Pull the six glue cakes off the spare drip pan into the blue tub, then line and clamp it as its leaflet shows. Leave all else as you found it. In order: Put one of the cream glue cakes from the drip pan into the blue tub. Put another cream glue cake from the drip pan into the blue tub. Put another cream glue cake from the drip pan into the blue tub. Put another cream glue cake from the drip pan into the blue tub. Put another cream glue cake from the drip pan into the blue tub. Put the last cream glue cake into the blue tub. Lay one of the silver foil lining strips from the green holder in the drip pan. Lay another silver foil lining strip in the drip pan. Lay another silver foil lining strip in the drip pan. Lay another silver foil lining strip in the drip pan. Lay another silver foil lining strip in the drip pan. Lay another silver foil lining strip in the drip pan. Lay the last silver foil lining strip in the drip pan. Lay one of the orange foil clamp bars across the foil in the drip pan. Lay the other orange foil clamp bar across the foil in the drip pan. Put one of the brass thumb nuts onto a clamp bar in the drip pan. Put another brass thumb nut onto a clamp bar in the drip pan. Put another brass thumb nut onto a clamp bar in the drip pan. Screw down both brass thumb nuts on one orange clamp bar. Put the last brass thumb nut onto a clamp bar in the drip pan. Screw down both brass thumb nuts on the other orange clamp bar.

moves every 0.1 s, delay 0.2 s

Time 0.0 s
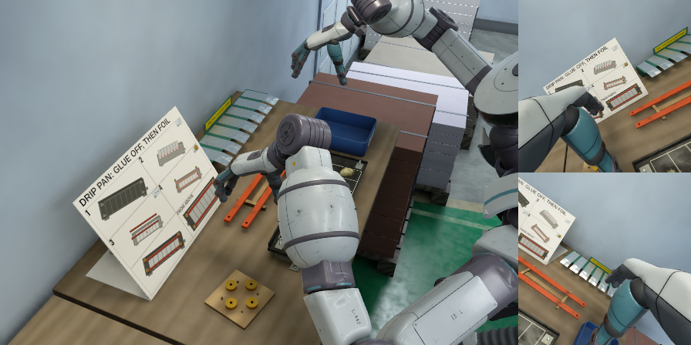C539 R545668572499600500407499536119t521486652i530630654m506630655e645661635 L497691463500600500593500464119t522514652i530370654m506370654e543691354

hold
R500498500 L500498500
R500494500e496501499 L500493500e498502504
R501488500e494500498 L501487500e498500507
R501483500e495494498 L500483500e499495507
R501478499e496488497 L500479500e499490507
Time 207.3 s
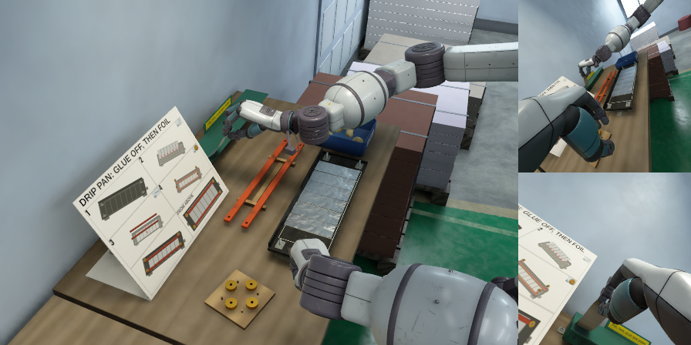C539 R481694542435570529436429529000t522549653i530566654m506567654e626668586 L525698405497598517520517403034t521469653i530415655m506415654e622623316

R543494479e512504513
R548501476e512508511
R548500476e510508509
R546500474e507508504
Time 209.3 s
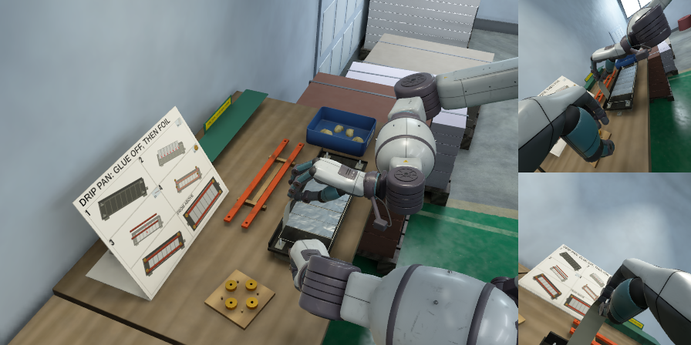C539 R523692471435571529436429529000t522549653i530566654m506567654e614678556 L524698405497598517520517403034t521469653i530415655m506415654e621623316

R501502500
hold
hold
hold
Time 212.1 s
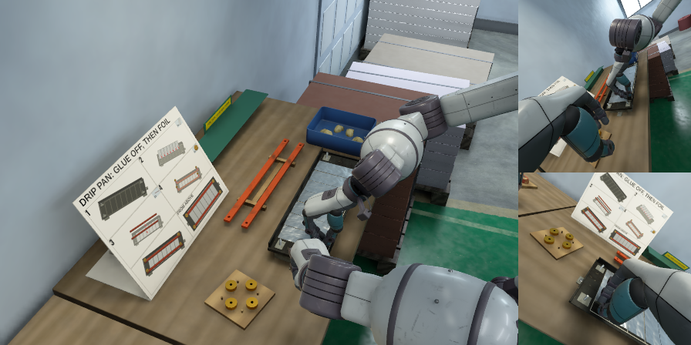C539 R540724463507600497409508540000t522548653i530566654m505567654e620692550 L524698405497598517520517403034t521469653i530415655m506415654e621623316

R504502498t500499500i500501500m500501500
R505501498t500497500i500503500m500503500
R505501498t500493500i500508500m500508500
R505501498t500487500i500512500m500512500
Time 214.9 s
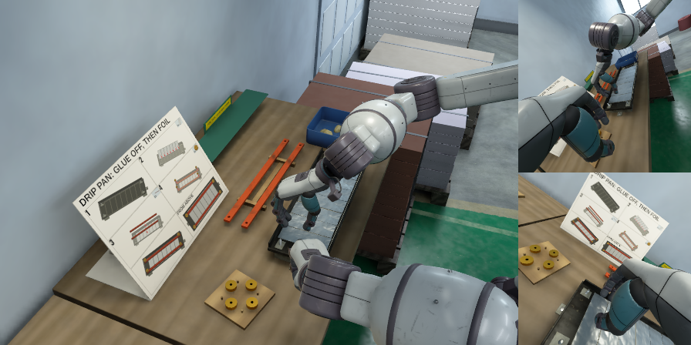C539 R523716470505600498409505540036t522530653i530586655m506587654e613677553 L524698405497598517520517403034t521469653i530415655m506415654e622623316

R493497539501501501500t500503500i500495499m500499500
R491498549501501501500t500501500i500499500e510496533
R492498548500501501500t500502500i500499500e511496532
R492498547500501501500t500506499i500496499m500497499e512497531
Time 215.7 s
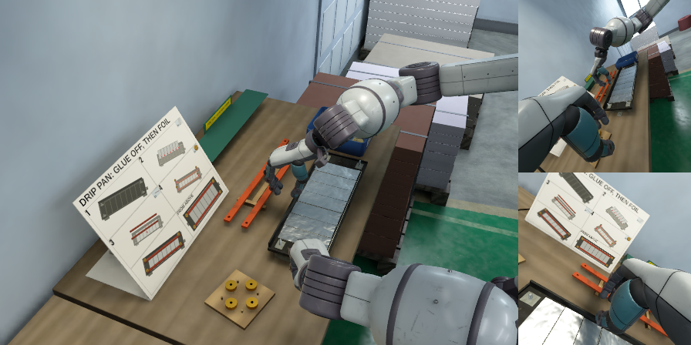C539 R518714502501600499409501542028t521534653i530581654m506585654e620675572 L524698405497598517520517404034t521469653i530415655m506415654e622623316

R492503546501501501500e514498523
R491506545e514499521
R492511541e514501518
R496509526
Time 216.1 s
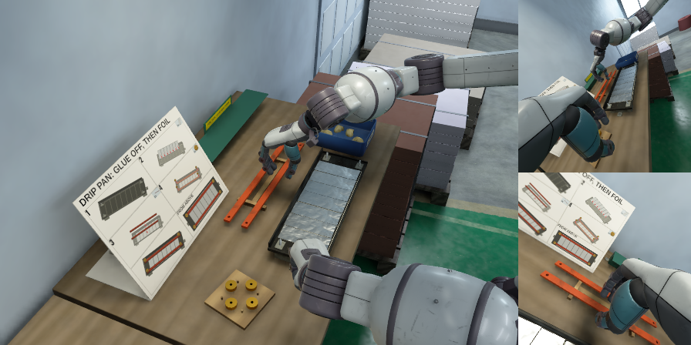C539 R514714522500600500410500543032t521532653i530584654m506584654e626674582 L524698405497598517520517403034t521469653i530415655m506415654e622623316

hold
hold
hold
hold
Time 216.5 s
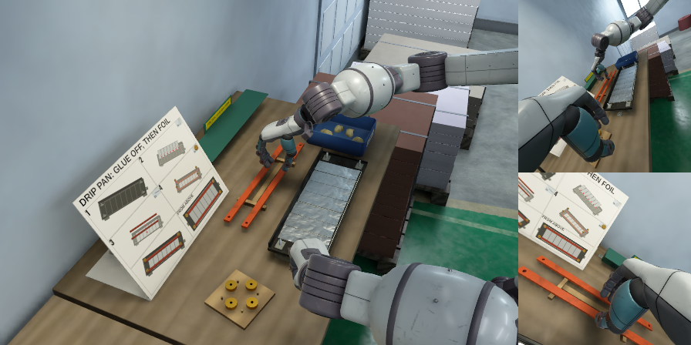C539 R513717531500600500410500543032t521532653i530584654m506584654e630674587 L524698406497599517520517403034t521469653i530415655m506415654e622623316

hold
hold
hold
R498519499
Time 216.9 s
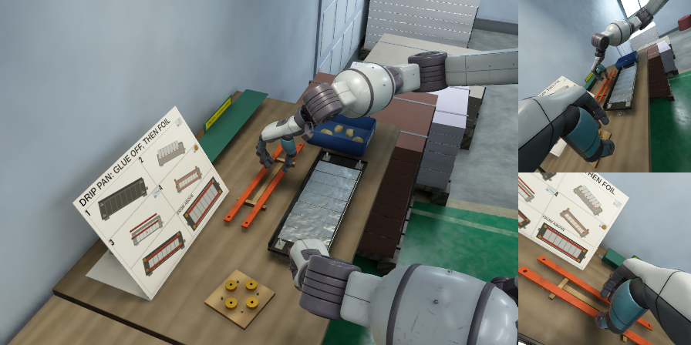C539 R513717531500600500410500544032t521532653i530584654m506584654e630674587 L524698405497598517520517403034t521469653i530415655m506415654e621623316

R496536499
R497537499
R498523499e502508498
R500512500
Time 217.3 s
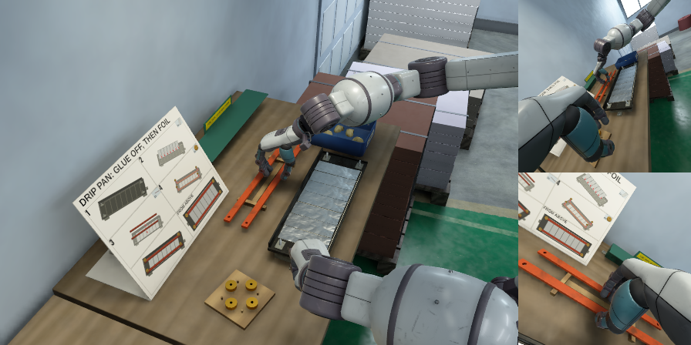C539 R512726530500600500410500544032t521532653i530584654m506584654e630678585 L524698405497599517520517403034t521469653i530415655m506415654e622623316

hold
R501502500
Rt500503500m500500501
Rt500506500i500496501m500496501
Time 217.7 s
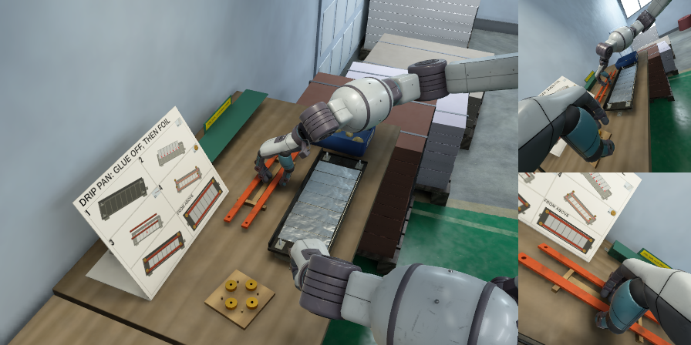C539 R511730530500600500410500544031t521532653i530584654m506583654e631680585 L524698405497598517520517403034t521469653i530415655m506415654e622623316

Rt500506500
Rt500505500i500495500m500495500
Rt500499500i500494500m500494500
Rt500499500i500493500m500495500
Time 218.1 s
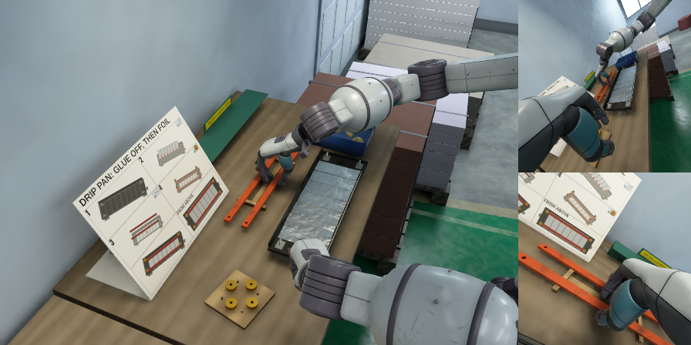C539 R511730530499600501410499544023t522537654i530581655m506580655e631680585 L524698405497598517520517403034t521469653i530415655m506415654e621623316

Ri500494500m500495500
Ri500493500m500494500
Ri500493500m500494500
Rt500503499i500498499m500499499
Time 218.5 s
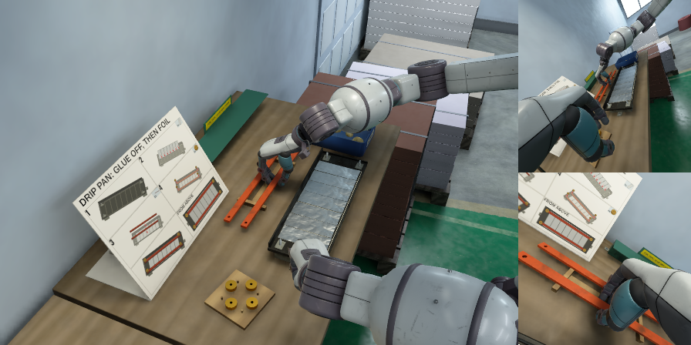C539 R511731530500600500410500544017t521536654i530574655m506574655e631680585 L524698405497598517520517403034t521469653i530415655m506415654e621623316

Rt501512497i500495497m500499498
Rt502520495i500491496m500497498
Rt502523493i499487495m500494497
hold
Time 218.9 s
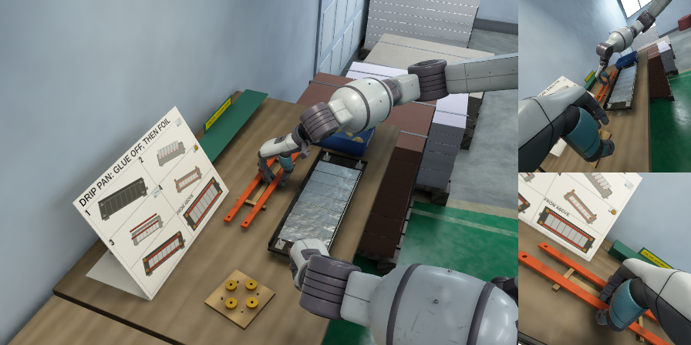C539 R512731530500600500410500544014t522537653i530572655m506572654e631680585 L524698405497598517520517403034t521469653i530415655m506415654e622623316

Ri499485495m500492497
hold
hold
R500479500
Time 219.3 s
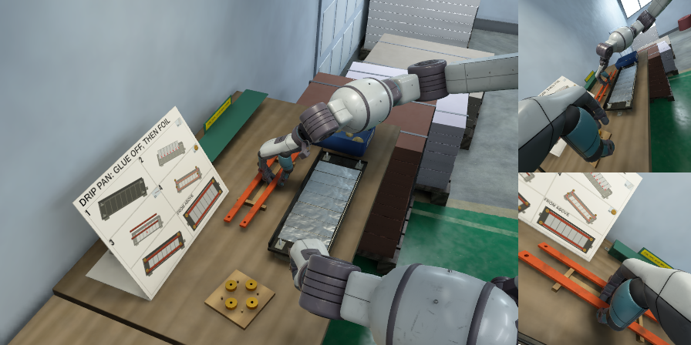C539 R511731530500600500410500544012t522539653i529572655m506572654e631680585 L524698405497598517520517403034t521469653i530415655m506415654e622623316

R501460499
R507457494e496482507
R517470488e500488507
R529484479e505499506
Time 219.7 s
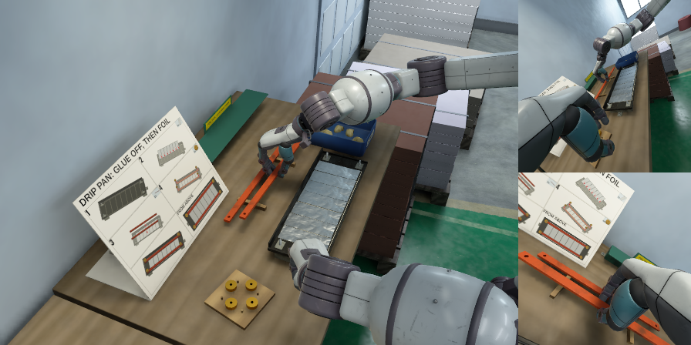C539 R512720530500600500410499544012t522539653i529572655m505572655e630677586 L524698405497598517520517403034t521469653i530415655m506415654e622623316

R538493472500499500500e507506505
R544501469e508510504
R544501468500499499500e506510501
R544500468e504510498
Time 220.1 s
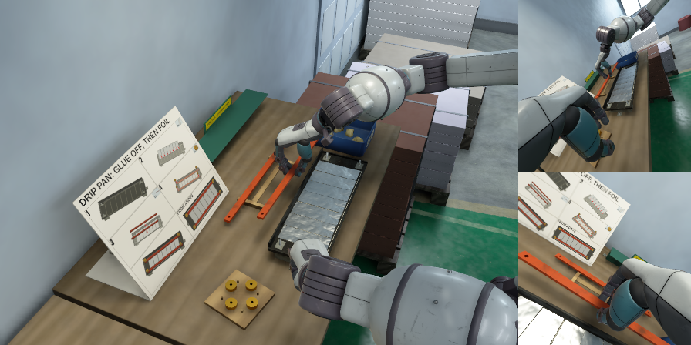C539 R525714520499600500410499543012t522539653i529572655m505572655e631676589 L524698405497598517520517403034t521469653i530415655m506415654e622623316

R544501468500499499500e503510497
R542502469500498499500e502510495
R538503471e501510493
R531506477e500510492
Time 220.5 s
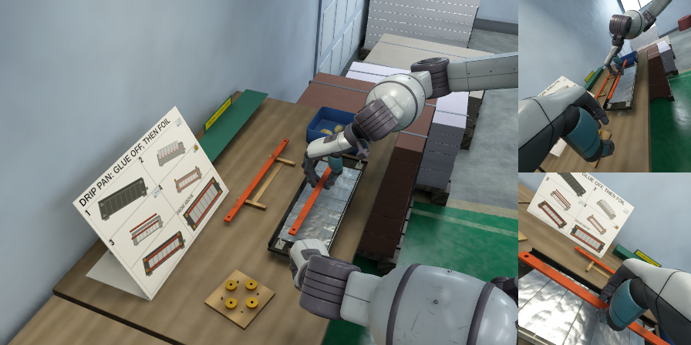C539 R544715506498600500409499541012t522539653i529572655m505572655e634680589 L524698405497598517520517403034t521469653i530415655m506415654e621623316

R523509483e501510494
R512507491e500506496
hold
hold
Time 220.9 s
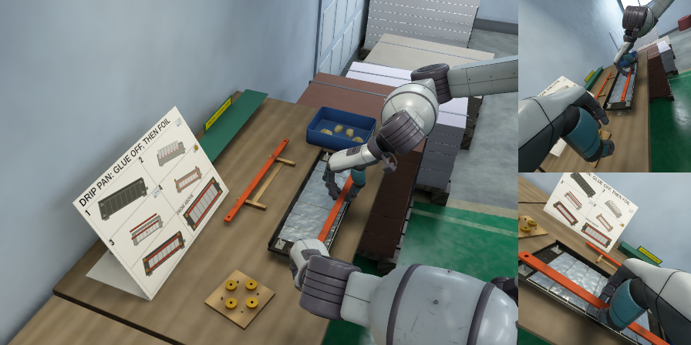C539 R556717497499600500409499541012t522539653i529572655m505572655e635685586 L524698405497598517520517403034t521469653i530415655m506415654e621623316

hold
Rt501521494i500485494
hold
hold
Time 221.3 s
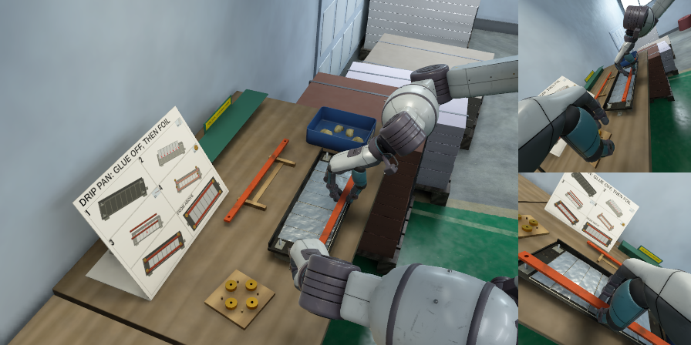C539 R556718497499600500409499541012t522539653i529572655m505572655e635685586 L524698405497598517520517403034t521469653i530415655m506415654e621623316

R498503502500499500500
R497506503500497501500
R497507502
R498505501
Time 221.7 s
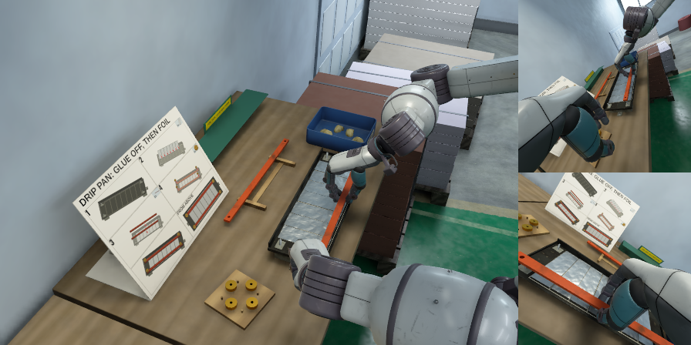C539 R556718497499600500408499540012t521538653i530571655m505572655e635685586 L524698405497598517520517403034t521469653i530415655m506415654e622623316

R501504499
R503503498
R504501498
R504500499
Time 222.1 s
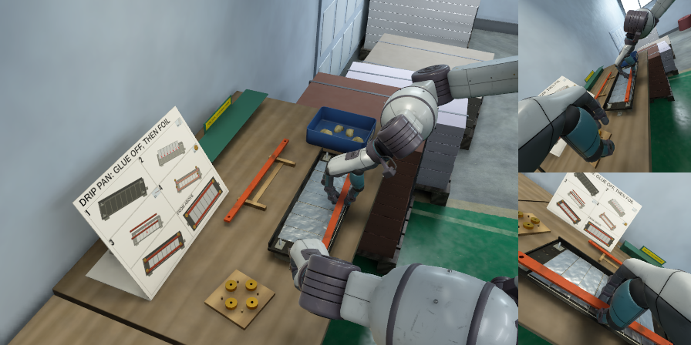C539 R555721498499600500408499538012t521538653i530571655m505572655e636686587 L524698405497598517520517403034t521469653i530415655m506415654e621623316

R501501500
R498501501
R496500501
R497500501
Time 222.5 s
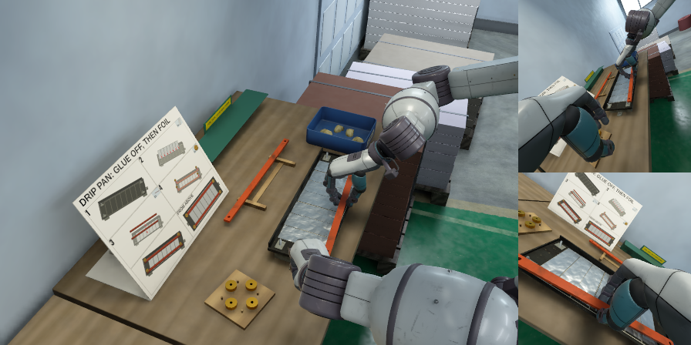C539 R556721497499600500408499538012t520538653i530570655m505572655e637687587 L524698405497598517520517403034t521469653i530415655m506415654e621623316

hold
R502500500
hold
R502499499
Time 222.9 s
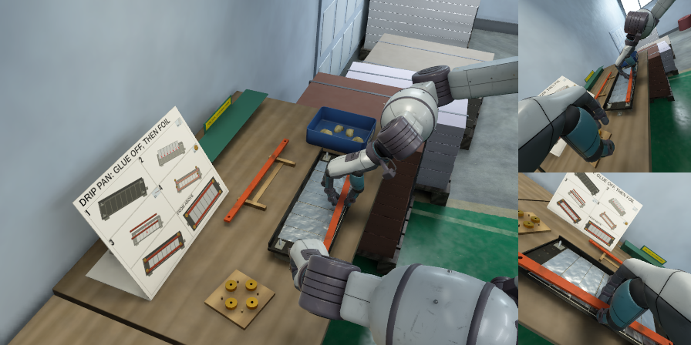C539 R555722498499600500408499538012t520538653i530570655m505572655e637687587 L524698405497598517520517403034t521469653i530415655m506415654e621623316

hold
hold
R499500500t503522493i499487495m501492496
hold
hold
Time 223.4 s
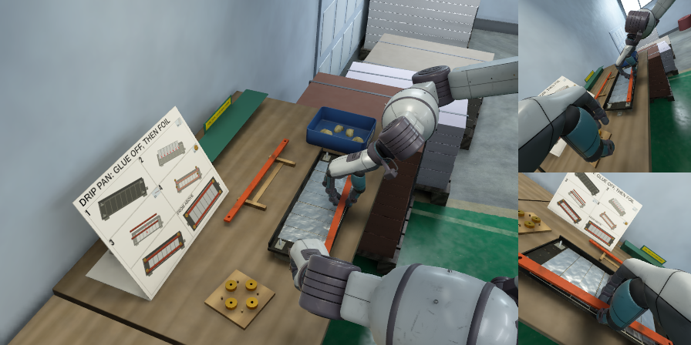C539 R556722497499600500408499538012t520538653i530570655m505572655e637687587 L524698405497598517520517403034t521469653i530415655m506415654e622623316

hold
R500496500
R500493500
R500492500
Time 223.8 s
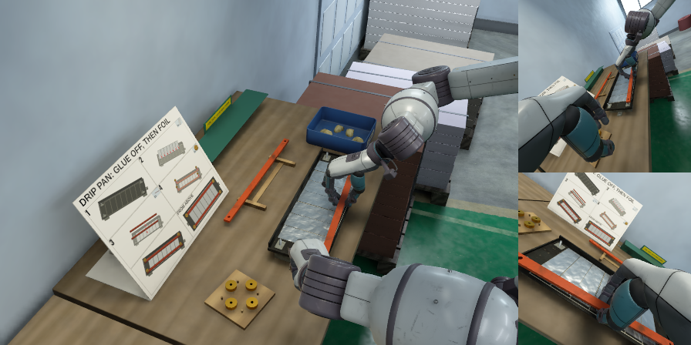C539 R556722497499600500408499538012t520538653i529570655m506572655e637687587 L524698405497598517520517403034t521469653i530415655m506415654e621623316

R501494500
R500496500
R500498500
hold
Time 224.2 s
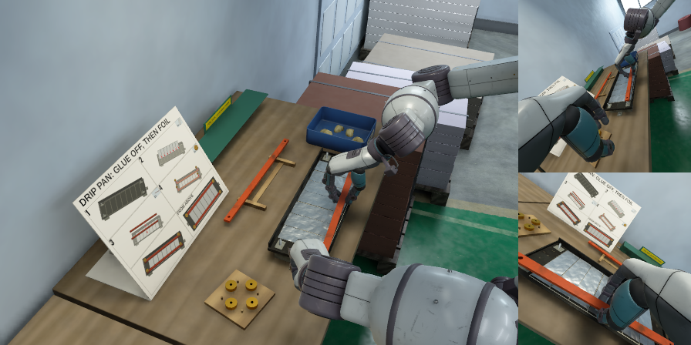C539 R556719497498600500408499538012t521538653i529571655m506572655e636686587 L524698405497598517520517403034t521469653i530415655m506415654e622623316

hold
hold
R500501500501503500500e497497498
R500503500502505500500
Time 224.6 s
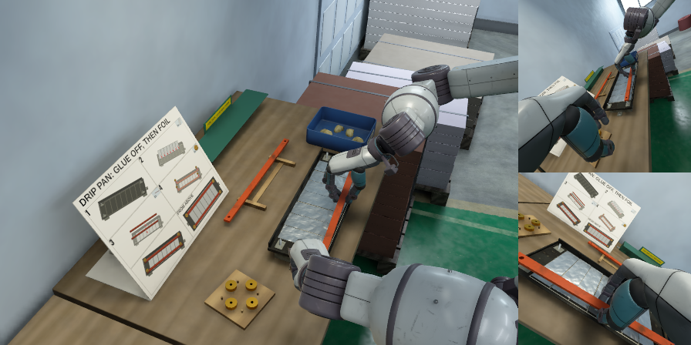C539 R556719497499600500408499538012t521538653i529571655m506572654e636686587 L524698405497598517520517403034t521469653i530415655m506415654e621623316

R498504500
R497506500500501499500t504522493
R498503501
R499501502
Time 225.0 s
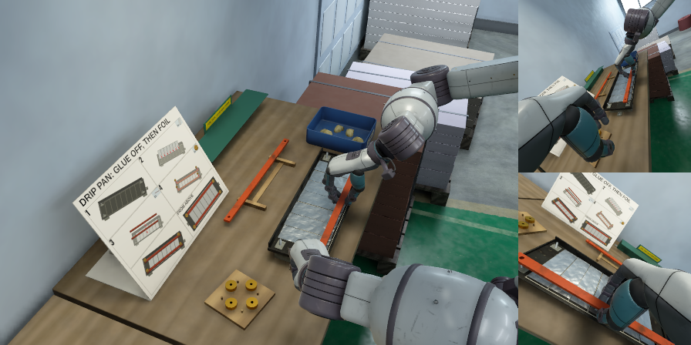C539 R555720498499600502409498542012t521538653i529571655m506572654e635686585 L524698405497598517520517403034t521469653i530415655m506415654e621623316

R500500502
R501500501
R503500500
R503500500
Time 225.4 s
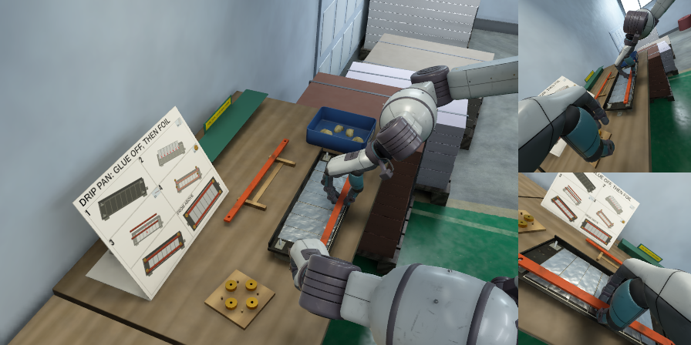C539 R555721498499600501409499542012t521538653i529570655m506572654e635686585 L524698405497598517520517403034t521469653i530415655m506415654e622623316

R503500499
R503499499
R503499499
R502499498
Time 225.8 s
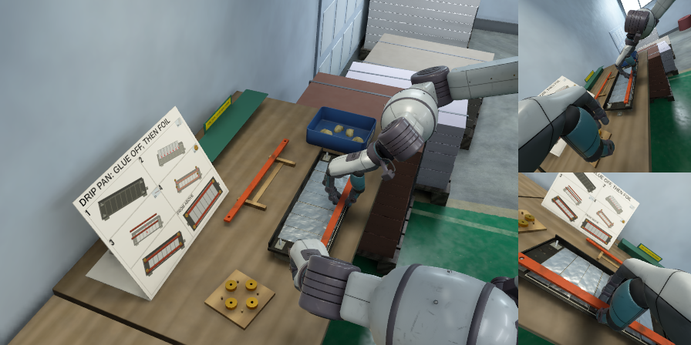C539 R556721498499600501409499542012t521539653i529571655m506572654e635687585 L524698405497598517520517403034t521469653i530415655m506415654e622623316

hold
R501499498
R499500499
R498500499
R498499500
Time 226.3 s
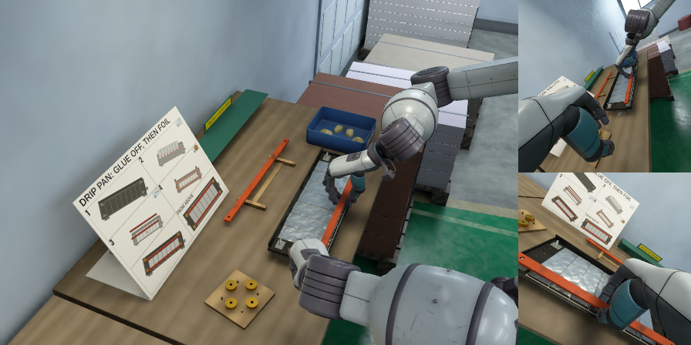C539 R556721497499600501409499542012t521539653i530571655m506572655e635687585 L524698406497599517520517403034t521469653i530415655m506415654e621623316

R497499501
R498500502
R499500502
R500500501
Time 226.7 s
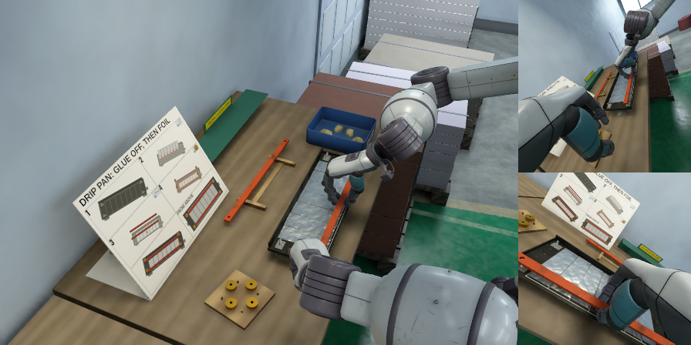C539 R555721497500600501409499542012t521538653i529571655m506572654e635687585 L524698405497598517520517403034t521469653i530415655m506415654e622623316

R501500500
R502500500
hold
R500499500
hold
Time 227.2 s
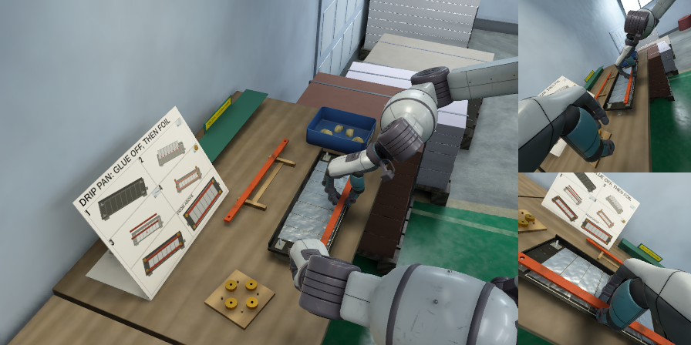C539 R556722498499600501409499542012t521539653i529571655m506572654e635687585 L524698405497598517520517403034t521469653i530415655m506415654e621623316

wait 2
R500502500
R500505500
R500506500
R500506500t502517495i500490496m500494497
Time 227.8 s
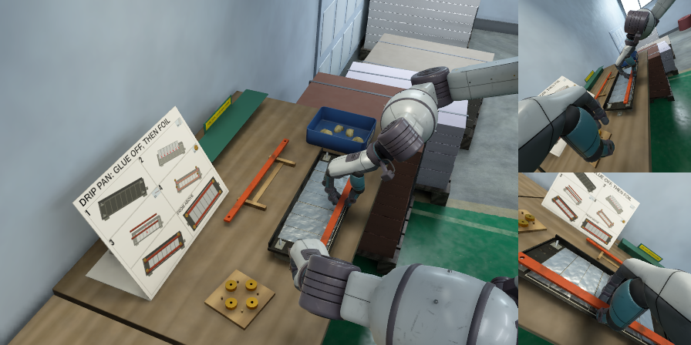C539 R556722498499600501409499542012t521539653i529571655m506572654e636687585 L524698405497598517520517403034t521469653i530415655m506415654e622623316

Rt501506499i500496499m500498499
Rt500499500i500501500m500501500
hold
Ri500501500m500501500
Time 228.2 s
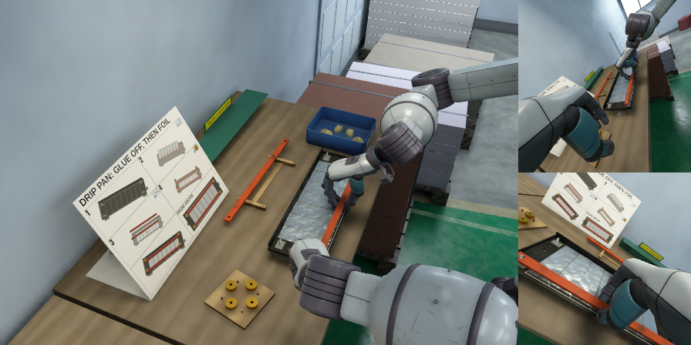C539 R556724498499600501409499542013t521538653i530571655m506572654e636688585 L524698405497598517520517403034t521469653i530415655m506415654e621623316

Rt500500499i500501500m500501500
Rt500497500i500504500m500503500
Rt500494500i500510500m500508500
Rt500493500i500515500m500510500
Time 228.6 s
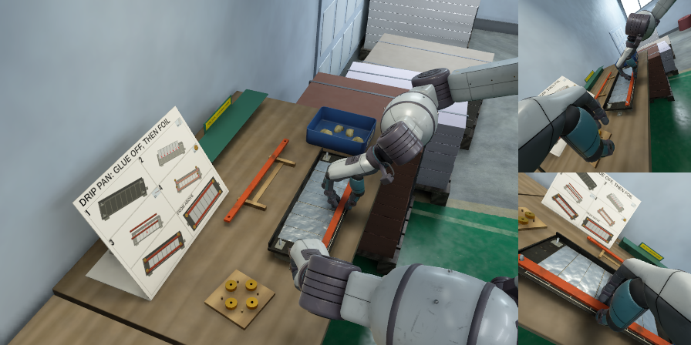C539 R556724498499600501409499542016t521536653i530572655m506573655e636688585 L524698405497598517520517403034t521469653i530415655m506415654e622623316

Rt500496500i500514499
Rt501500500i500510499
Rt500502500i500502500
Ri500496501
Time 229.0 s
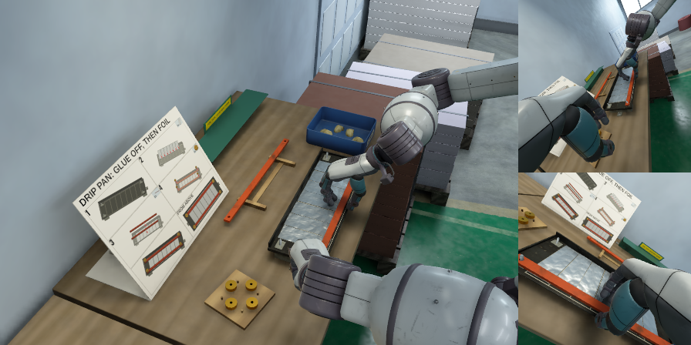C539 R556724498499600501409499542034t521530653i530586654m506583655e636688585 L524698405497598517520517403034t521469653i530415655m506415654e621623316

Rt500501500
R500499500i500496500
R500498500i500497500e498496502
R500496500i500499500
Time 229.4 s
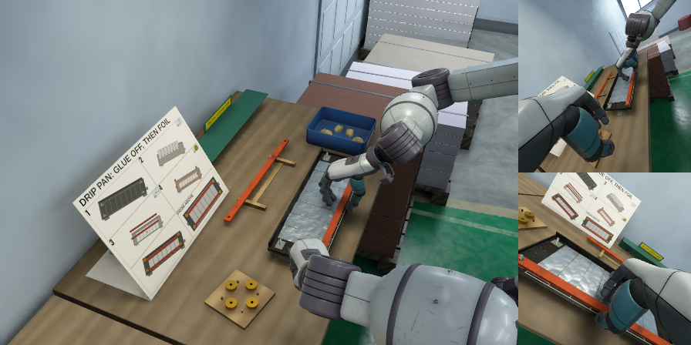C539 R556724498499600501409499542033t521532653i530586655m506584655e636688585 L524698405497598517520517403034t521469653i530415655m506415654e622623316

R500490500
R500486500
R500489500
hold
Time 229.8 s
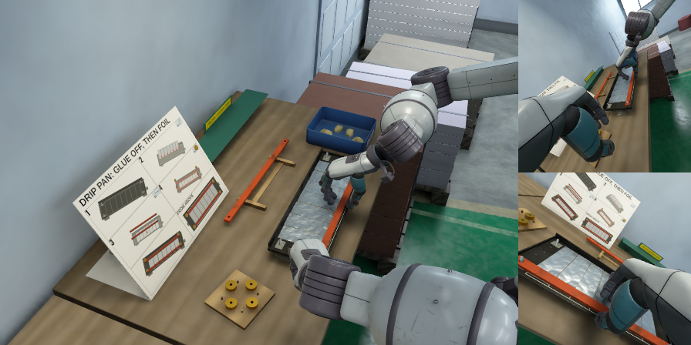C539 R556722498499600501409499543032t521532653i530584655m506584655e635687585 L524698405497598517520517403034t521469653i530415655m506415654e621623316

hold
hold
R482498513
R464495525e498487508
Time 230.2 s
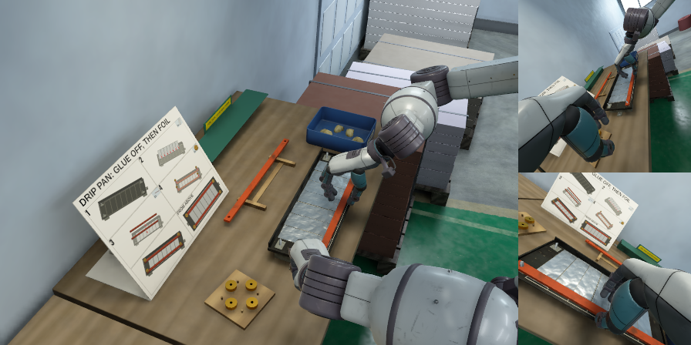C539 R556719498499600501409499542032t521532653i530584655m506584655e635686585 L524698405497598517520517403034t521469653i530415655m506415654e622623316

R456494531499501500500e497484508
R455493532e496486506
R455494531e496487504
R456493530e494487502
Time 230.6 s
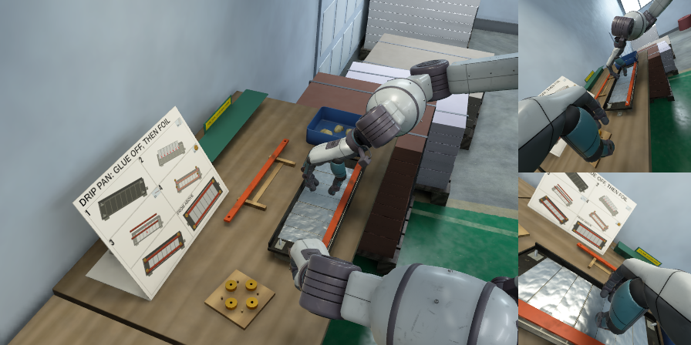C539 R541717508500600501410500543032t521532653i530584655m506584655e634682587 L524698405497598517520517403034t521469653i530415655m506415654e622623316

R456493530e493487500
R456494531e493489498
R456494531499501501500e492488496
R456497531e490489494
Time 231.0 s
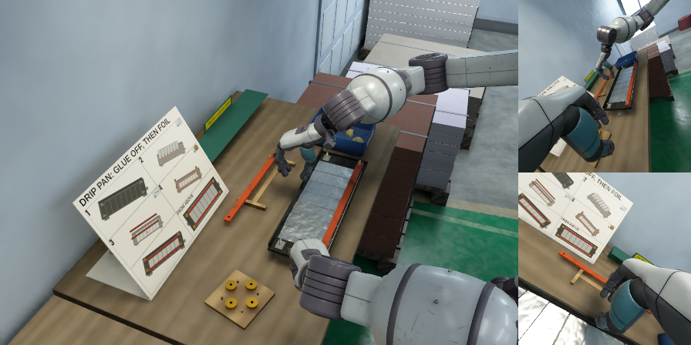C539 R523715521501600501410500543032t521532653i530584655m506584655e631676588 L524698405497599517520517403034t521469653i530415655m506415654e621623316

R457504530e490492491
R461511527e491496490
R475508518
hold
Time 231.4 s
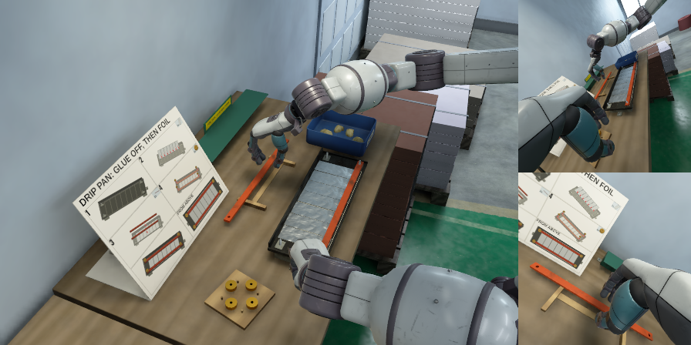C539 R505715534501600500410501544032t521532653i530584655m506584655e626671584 L524698405497599517520517403034t521469653i530415655m506415654e621623316

hold
hold
hold
hold
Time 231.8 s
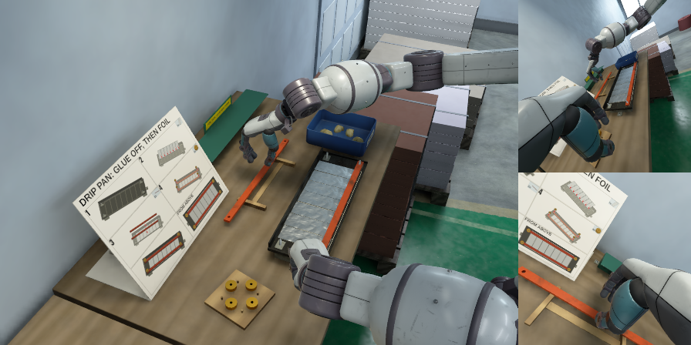C539 R500716537500600500410500544032t521532653i530584655m506584655e625671583 L524698405497598517520517403034t521469653i530415655m506415654e621623316

hold
hold
R498518498
R496536496
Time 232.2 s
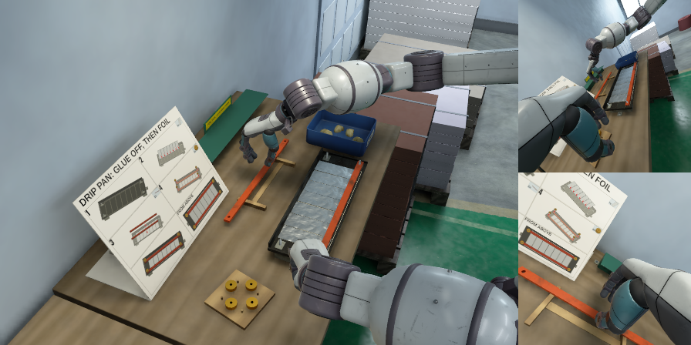C539 R500717537500600500410500544032t521532653i530584655m506584655e625671583 L524698405497598517520517403034t521469653i530415655m506415654e621623316

R497537497
R498524499
R499511500
hold
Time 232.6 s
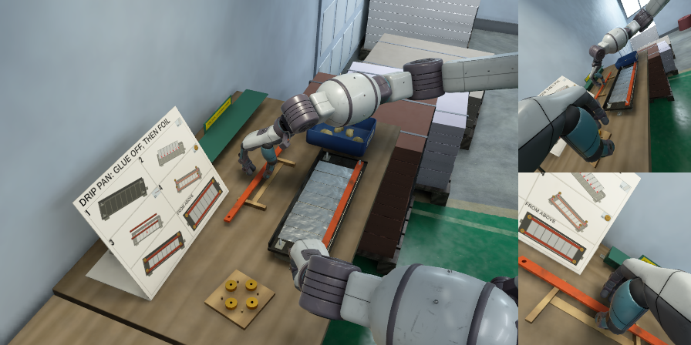C539 R499729536500600500410500544032t521532653i530584655m506584655e625676580 L524698405497598517520517403034t521469653i530415655m506415654e622623316

hold
Rt500502500i500498500m500498500
Rt500505500i500495500m500495500
Ri500495500m500495500
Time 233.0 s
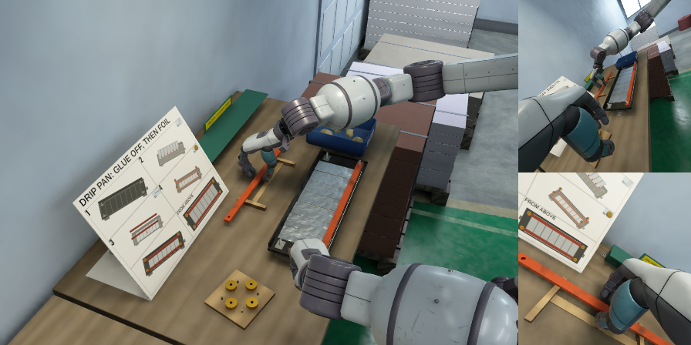C539 R499730536500600500410500544032t521532653i530584655m506584655e625677579 L524698405497598517520517403034t521469653i530415655m506415654e622623316

Rt500504500i500495500m500495500
Rt500499500i500495500m500495500
Ri500495500m500495500
Ri500495500m500495500
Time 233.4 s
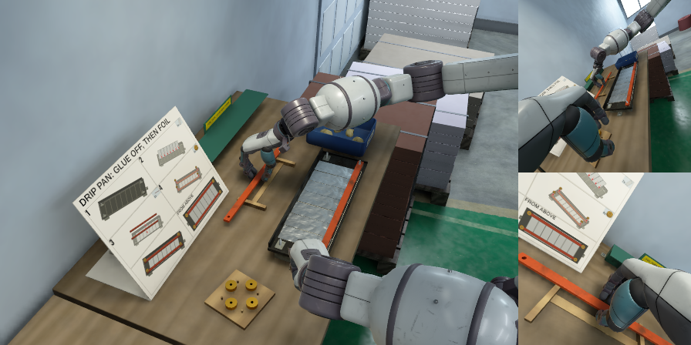C539 R499730536500600500410500544022t521536653i530578655m506578655e625678579 L524698405497598517520517403034t521469653i530415655m506415654e621623316

Ri500494500m500495500
Ri500494500m500494500
Ri500494500m500494500
Rt500503499i500498499m500499499
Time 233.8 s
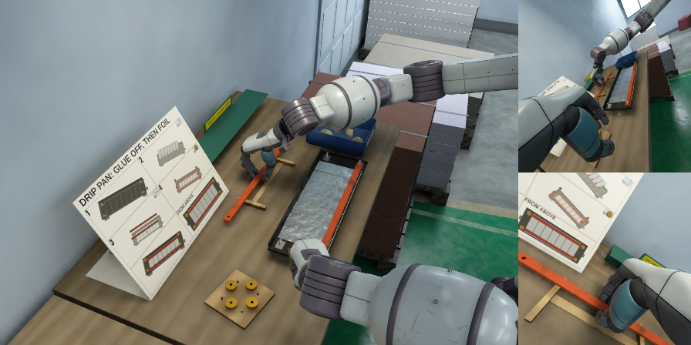C539 R499730536500600500410500544017t521534653i530572655m506572655e625677579 L524698405497598517520517403034t521469653i530415655m506415654e621623316

Rt501511498i500495498m500499499
Rt502520495i500491496m500497497
Rt502523494i500487495m500494497
R500500500
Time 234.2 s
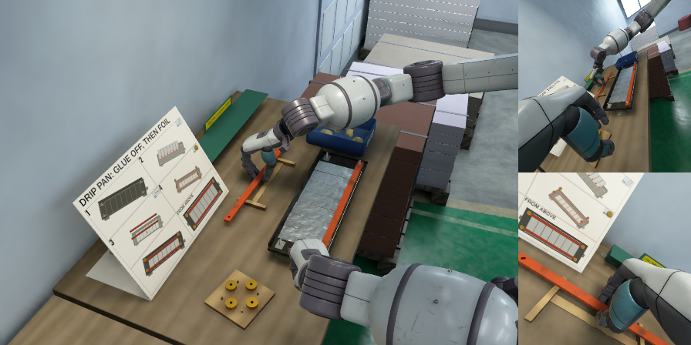C539 R499731536500600500410500544014t521535653i530569655m506570655e625678579 L524698405497598517520517403034t521469653i530415655m506415654e621623316

Rt502522494i499485495m501492497
hold
Ri499485494
hold
R500497500e499495502
